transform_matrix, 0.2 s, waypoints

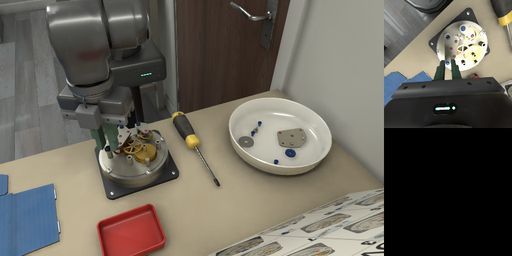R 553 -106 74, 0 0 -100, 49 87 0, 14. Camera 975 -101 485, -68 27 -69, 36 93 1
matrix: -0.869 0.494 -0.002 0.553 0.494 0.869 -0.001 -0.106 0.001 -0.002 -1.000 0.074; gripper: 0.014

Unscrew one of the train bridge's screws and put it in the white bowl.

matrix: -0.532 0.847 -0.003 0.553 0.847 0.532 0.000 -0.107 0.001 -0.003 -1.000 0.075
